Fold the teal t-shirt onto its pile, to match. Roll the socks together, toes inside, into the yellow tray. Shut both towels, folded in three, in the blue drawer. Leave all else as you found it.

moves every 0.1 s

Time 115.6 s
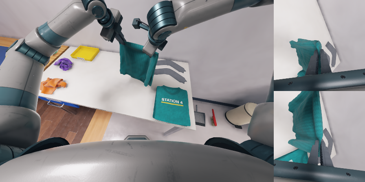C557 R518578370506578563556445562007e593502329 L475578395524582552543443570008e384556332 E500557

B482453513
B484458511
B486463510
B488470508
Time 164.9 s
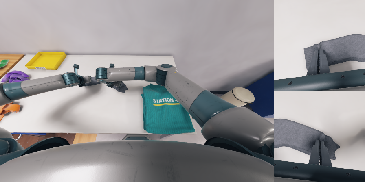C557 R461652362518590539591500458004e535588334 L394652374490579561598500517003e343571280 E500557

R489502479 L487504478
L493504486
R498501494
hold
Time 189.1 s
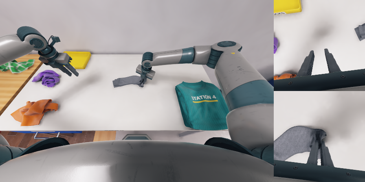C557 R510652371495599514588511454009e591561339 L390614357499599517600501500036e339550278 E500557

R498494501497500495500
R496488502495500491500
R495484502494499487500
R494482502493499485500
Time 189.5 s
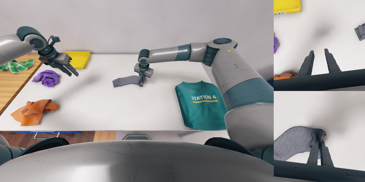C557 R508650372503599509589501454009e584558341 L390614357499599517600501500036e339550278 E500557

R494483502492499484500
R494487503492500484500
R494489503492500484500
R494492503493500484500
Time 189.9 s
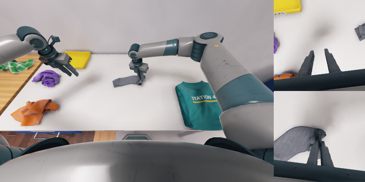C557 R506645373521598501587481455009e569555344 L390614357499599517600501500036e339550278 E500557

R493493503493500484500
R493494503493500484500
R492495503492500484500
R492498504492500484500
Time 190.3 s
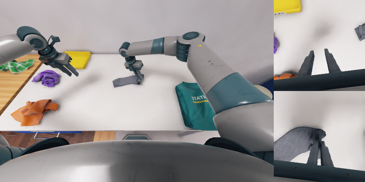C557 R504644374538592492582462458009e552556345 L390614357499599517600501500036e339550278 E500557

R491500504493500484500
R491505504493499484500
R491508504494499484500
R492510503495499486500
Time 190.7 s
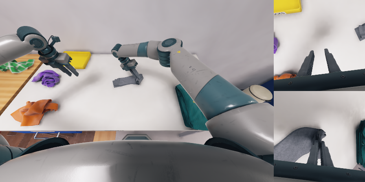C557 R501645376554583485574445462009e531561341 L390614357499599517600501500036e339550278 E500557

R494508502496500489500
R497505500498500493500
hold
hold
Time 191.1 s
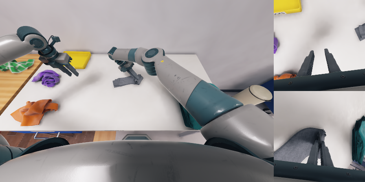C557 R499647377562577482568436464009e518568335 L390614357499599517600501500036e339550278 E500557

hold
hold
hold
hold
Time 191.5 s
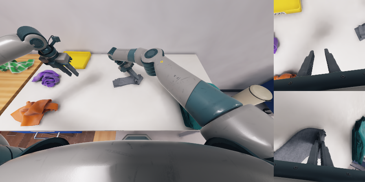C557 R499648377562576482568436464009e517568335 L390614357499599517600501500036e339550278 E500557

hold
hold
R502498497
hold
hold
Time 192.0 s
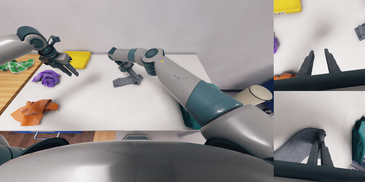C557 R499648377562576482568436464009e517568335 L390614357499599517600501500036e339550278 E500557

R502499498
hold
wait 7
R502499498500500500516
R502500498
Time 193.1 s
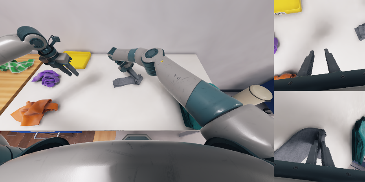C557 R499648377562576482568436464024e517568335 L390614357499599517600501500036e339550278 E500557

hold
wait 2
R501499498
hold
hold
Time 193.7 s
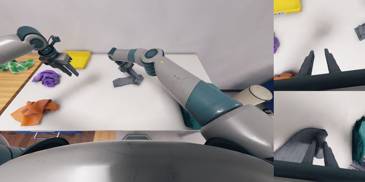C557 R499648377562576482568436464025e517568335 L390614357499599517600501500036e339550278 E500557

R498495500
R492488503501499502500
R487480506502499505500
R487473507504497509500e512472511
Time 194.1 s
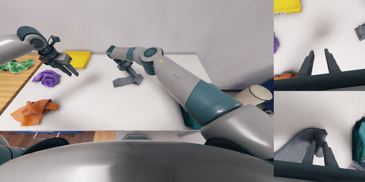C557 R496644378560578484570439464025e516566334 L390614357499599517600501500036e339550278 E500557

R493472505505496512500
R501474500506494514500
R508478495506493516500
R515479491507492517500
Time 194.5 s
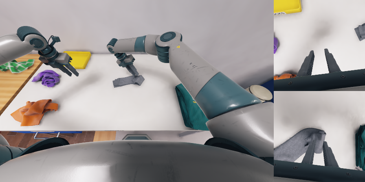C557 R496637379548587493581453466025e531554341 L390614357499599517600500500036e339550278 E500557

R520480488507492518500
R524481487507492519500
R527482486507492518500
R528483487507492516500
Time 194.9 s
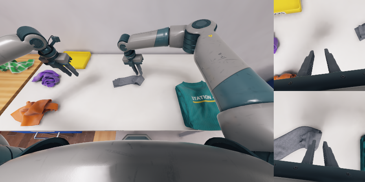C557 R503631376530595505592473471025e558545345 L390614357499599517600500500036e339550278 E500557

R530484487505492514500
R531485488504493510500e557488492
R533485488503494506500e551487490
R535485487503494504500e545487489
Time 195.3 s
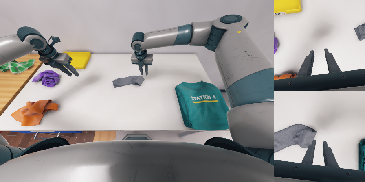C557 R513626372518598512596485477025e579541343 L390614357499599517600501500036e339550278 E500557

R538486487502494503500
R540485487502494503500
R541486487502494503500
R543487486502494503500
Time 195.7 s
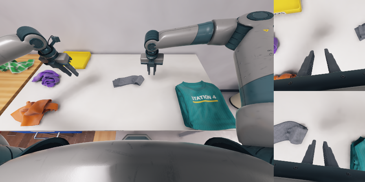C557 R525622368513598516598489484025e595537338 L390614357499599517600500500036e339550278 E500557

R545487486503495503500
R547488485503495503500
R548488485503495503500e552494469
R550489485502494503500e552494465
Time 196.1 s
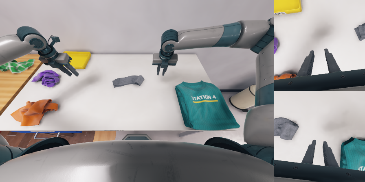C557 R540618364509598520599493490025e613535329 L390614357499599517600500500036e338550278 E500557

R552490484502494503500
R554491484502494503500
R556492484502494503500
R557492484503494503500
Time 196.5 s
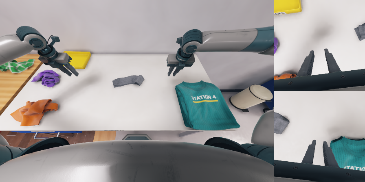C557 R558615360504597523600497497025e631535315 L390614357499599517600500500036e338550278 E500557

R555493484503495502500
R547495486502496502500e537503453
R535496489501497501500
R521498493
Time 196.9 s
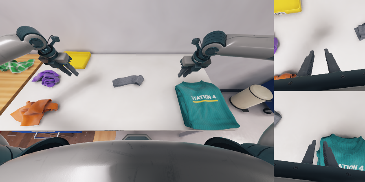C557 R572613356500597526600500501025e645536299 L389613357499599517600501500036e338550278 E500557

hold
hold
hold
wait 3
R500499500
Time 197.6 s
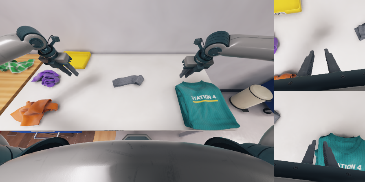C557 R574613355500597525600499502025e647536296 L389614357499599517600501500036e338550278 E500557

hold
R499499500
hold
hold
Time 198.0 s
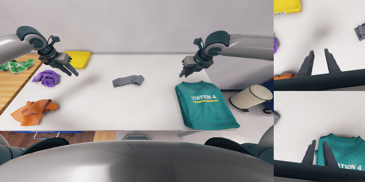C557 R574613356500597525600499502025e647536297 L389614357499599517600501500036e338550278 E500557

hold
L510500500
L521502501499501500500
L537504503
L548506505499502500506
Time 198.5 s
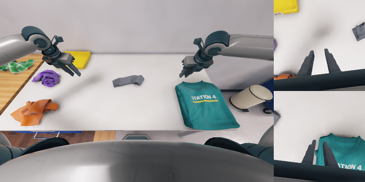C557 R574613356500597525600499502025e647536297 L395614358499599516600501500036e340551282 E500557

L556508507499502500500
R501500499 L559508507498502500500e527505546
L560508507498502500500
L560508507498502500505
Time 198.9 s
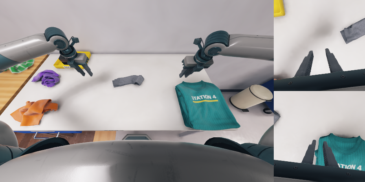C557 R574613356500597525600499502025e647536297 L413617360500599514600501498042e348552296 E500557

L559509507498502499500
L559510508498502499500
L559510508498503499500
L559510508499503500503
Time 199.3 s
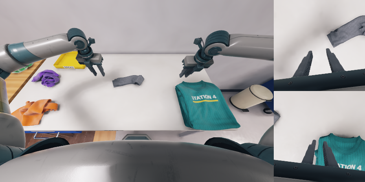C557 R574613355500597525600499502025e647536296 L432620363500599512600500495047e360555311 E500557

L559510508499503500500e545508539
L558510508499503500500e547506537
L558510508499504501500
L558511509499505502500
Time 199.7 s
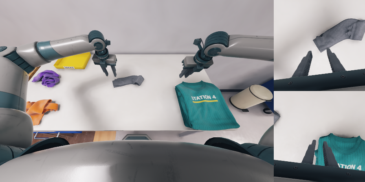C557 R574614355500597525600499502025e646536296 L452625367500600510600501492050e375558323 E500557

L558511509500506502500
L558511510500506502500
L557511510500506502500
L556511510500506502500
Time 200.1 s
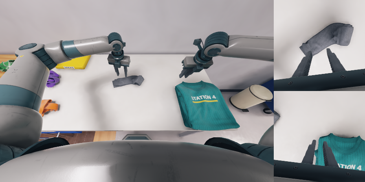C557 R573614355500597525600499502025e646536296 L471629370498600509599504485050e393561333 E500557

L556512510500506502500e559505521
L555512510500506502504
L548510509500505502500
L537507507500504501500
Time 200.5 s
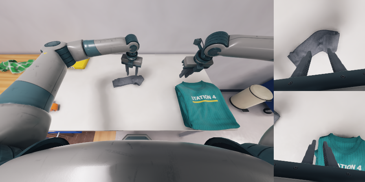C557 R573614355500597525600499502025e646536296 L488633374495600508597506479054e411562340 E500557

L522504504
L510501501
hold
hold
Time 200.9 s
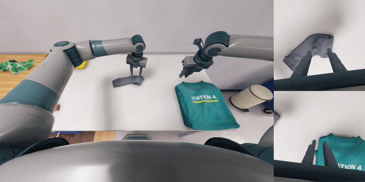C557 R573613355500597525600499502025e646536296 L494634375495600508597507477054e417563341 E500557

hold
hold
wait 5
L498499499
hold
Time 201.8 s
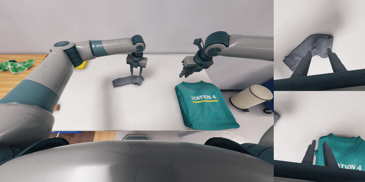C557 R573613355500597525600499502025e646536296 L494634375495600508597507477054e417563341 E500557

hold
L498499499
hold
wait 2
L506501498500503502496
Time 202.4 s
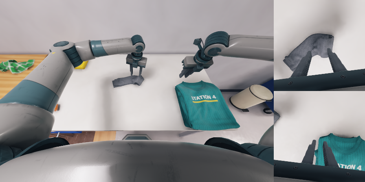C557 R573613355500597525600499502025e646536296 L494634375495600508597507476054e417563341 E500557

L514502496500506505489
L523506495500510508500
L527511494500513511500
L525516494500515512500
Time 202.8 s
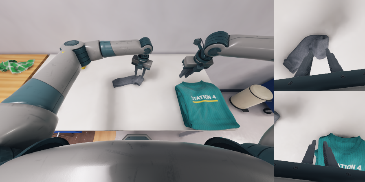C557 R573613355500597525600499502025e646536296 L501637374487599509593515466043e426563342 E500557

L519520495500515512491
L510525497500511509500
L504529499501507505500e521512498
L499530500
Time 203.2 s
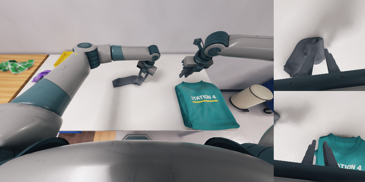C557 R573613355500597525600499502025e646536296 L505645374479597511586524455034e438566342 E500557

L498526500
L498517499
L499508499500500500500
hold
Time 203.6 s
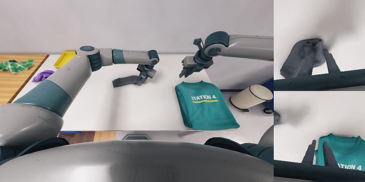C557 R573614355500597525600499502025e646536296 L505651374478597511585524454034e439569342 E500557

hold
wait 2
L499501499
L499502499
L499503499
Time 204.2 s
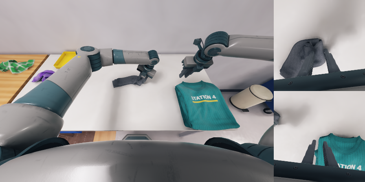C557 R573614355500597525600499502025e646536296 L505651374478597511586525454034e439569342 E500557

L499504499
L499504499
L499504499
L499504499
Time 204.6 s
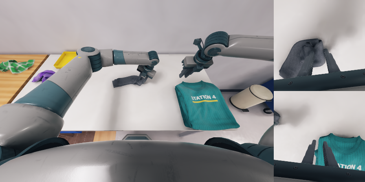C557 R573614355500597525600499502025e646536297 L505652374478597511585525454034e439570342 E500557

L499503499500500500494
L498502499
L498502500500500499495
L497502500
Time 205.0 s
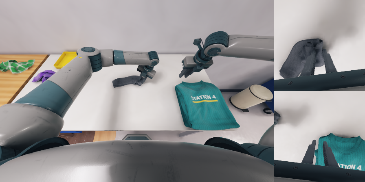C557 R573614355500597525600499502025e646536297 L504652374478597512585525454024e440570342 E500557

L497503500499500499496
L497503500
L497502500499500499494
L496503500
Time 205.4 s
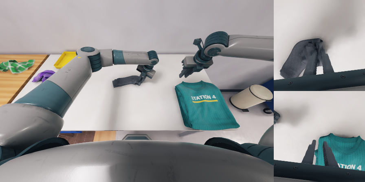C557 R573614356500597525600499502025e646536297 L504652375478597511585525454015e439570342 E500557

L497503500500500499496
L496503500
L496503500500500500494
L496503500500500500494
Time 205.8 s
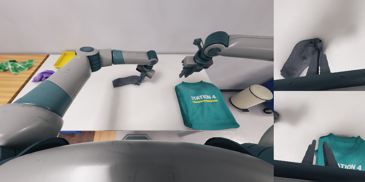C557 R573614356500597525600499502025e646536297 L503652375478597512586525455004e438570342 E500557

L495503500
hold
L496502500
hold
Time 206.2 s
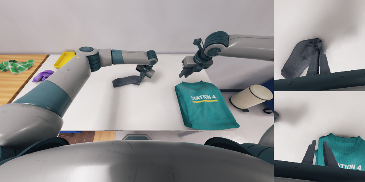C557 R573614356500597525600499502025e646536297 L502652375478597512585525455004e438570342 E500557

hold
L498503499
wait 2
L497498500499499497500
L495495501497498494500
L492490502495496490500
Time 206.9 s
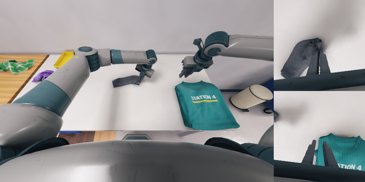C557 R573614355500597525600499502025e646536297 L502651375480597511586523455004e436570342 E500557

L490485503494495487500
L489482503493494484500
L489482503493493484500
L489483502493492484500
